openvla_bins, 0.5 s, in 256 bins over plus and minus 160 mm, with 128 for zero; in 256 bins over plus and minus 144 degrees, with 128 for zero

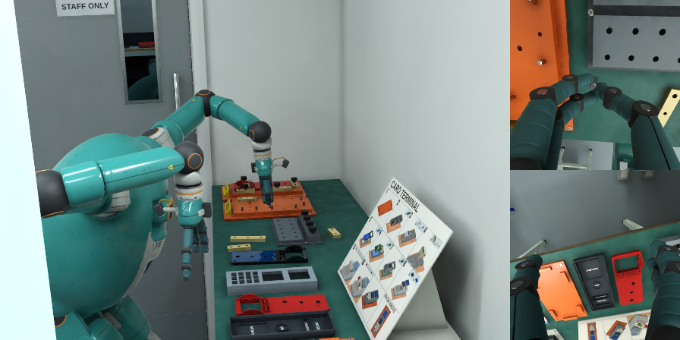R -137 200 1431, 4 96 27, 12 -27 96, 126, tips 0 -75 146, 12 74 147, -12 74 147. L 44 98 2125, 12 94 32, 5 31 -95, 0, tips 0 7 145, 12 -10 147, -12 -2 145. Base. Camera 720, -4 -97 -25

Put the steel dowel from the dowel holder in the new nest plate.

128 128 128 128 128 128 255 128 128 128 128 128 128 128 128 128 87 110 201 129 121 125 0 128 128 128 128 128 128 128 128 128 128 128 128
